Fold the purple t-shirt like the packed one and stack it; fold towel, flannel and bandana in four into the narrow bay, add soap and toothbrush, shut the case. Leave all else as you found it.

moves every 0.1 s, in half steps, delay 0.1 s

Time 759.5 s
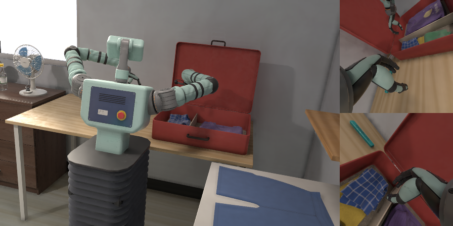C518 R537645756498599486517514598030t512518604i518561605m503561605e562596669 L451630749500600500411500455043t512489605i518433606m503433605e361575714

R483458468499490502500 L423496530495484493500i500498500m500498500
R477450462497488500500 L405498536494480492500t500503500i500497500m500497500
R478450464498488499500m500501500 L404498537492480494500
R480450465500486500500 L406498539492482494500t501504500i500496500m500496500
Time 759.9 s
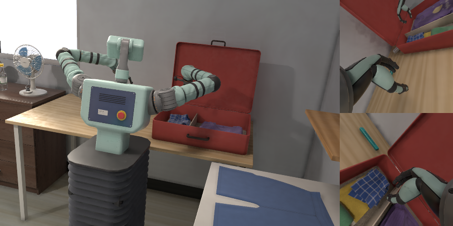C518 R534636749499599486510514598031t512518604i518561605m503561605e564592665 L434630755505600496417502444049t512491605i518430606m503430605e350578710

R481452463497486500500t501499500i500501500 L407498540492482494500e459514471
R482452465497488500500 L408498538492480494500t500504500i500496500m500496500e466508472
R481450463497488500500 L408496538492480494500
R479450462497488500500t500499500 L407498537492480494500t500504500i500496500m500496500
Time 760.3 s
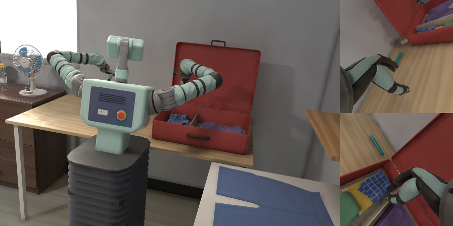C518 R530626742501599485500515599033t513517604i518562605m503562606e566587661 L414630764512599491426503432057t513495605i518426606m503426605e340581702

R479450462497488500500m500501500 L407498537492480494500t500504500
R481450463499486502500 L407498537494480495500t500504500i500496500m500496500
R481452463497486503500i500501500 L408496536494480495500t500504500i500497500m500496500
R482452465497488500500 L410496537494480495500t500504500i500497500
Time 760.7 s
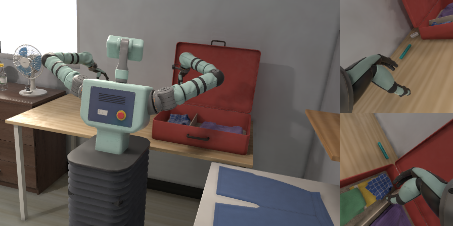C518 R525616734502599484490516598034t513516604i518562605m503563606e567583657 L393630773519597488437502422065t513500605i518422606m503422605e334584697

R481450463497488500500t500499500 L408498538492480494500t500504500i500496500m500496500
R481450463497488500500 L407498537494480492500
R484454466497488500500 L415498534495482493500e506504508
R489472478 L449498518497488497500
